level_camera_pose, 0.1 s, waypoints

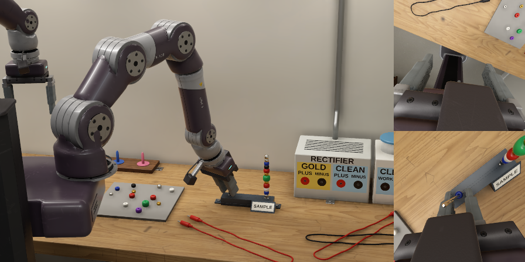R 64 775 1648, 33 87 37, 74 0 -67, 23. L -436 507 1586, 0 100 0, 100 0 -1, 94. Base. Camera 823, -1 34 94, 100 3 0
R516694662533587537574500433023 L391627647500600500600500499094 B500500500

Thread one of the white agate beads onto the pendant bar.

R516689662532588536574500433023
